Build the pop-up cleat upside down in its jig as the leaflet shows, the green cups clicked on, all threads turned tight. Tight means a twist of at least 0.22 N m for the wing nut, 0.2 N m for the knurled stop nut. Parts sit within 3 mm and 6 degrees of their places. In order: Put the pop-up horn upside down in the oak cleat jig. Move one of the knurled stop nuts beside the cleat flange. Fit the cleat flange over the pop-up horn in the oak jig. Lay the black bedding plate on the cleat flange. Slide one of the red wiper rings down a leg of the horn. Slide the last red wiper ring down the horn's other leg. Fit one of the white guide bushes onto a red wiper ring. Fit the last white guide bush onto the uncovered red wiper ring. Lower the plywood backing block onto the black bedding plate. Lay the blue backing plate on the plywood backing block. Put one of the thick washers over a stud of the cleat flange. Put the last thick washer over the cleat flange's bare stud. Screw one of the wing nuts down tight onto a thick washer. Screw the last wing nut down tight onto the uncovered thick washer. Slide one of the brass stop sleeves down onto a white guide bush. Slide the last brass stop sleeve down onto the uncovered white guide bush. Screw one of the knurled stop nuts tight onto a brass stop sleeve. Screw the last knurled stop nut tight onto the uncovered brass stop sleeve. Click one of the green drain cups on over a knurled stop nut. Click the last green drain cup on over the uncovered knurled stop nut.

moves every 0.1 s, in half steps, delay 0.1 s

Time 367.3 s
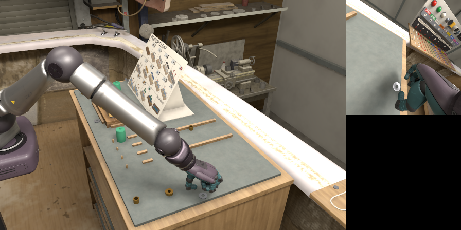C531 R525687442500600500600500508022t517521606i517573607m506544574r490540566l479539560e427586458

R497538500
R497530500500500500500
hold
R498508501
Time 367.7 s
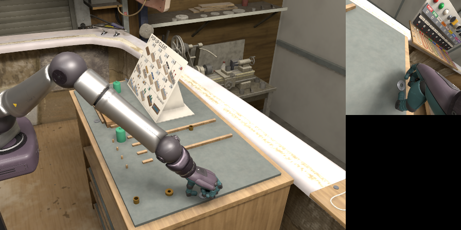C531 R525694442500600500600500507022t517521606i517573607m506544574r490540566l479539560e429589456

R498502501
hold
hold
Rt500505500i500495500
hold
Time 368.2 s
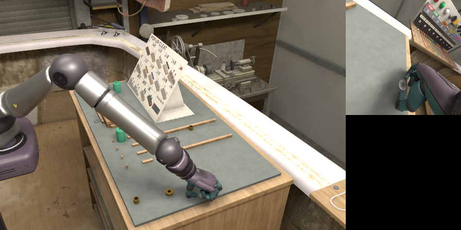C531 R525695443500600500600500508022t517521606i517573607m506544574r490540566l479539560e430590456

Ri500495500
Ri500495500
Rt500501500
Rt501502500i501495500
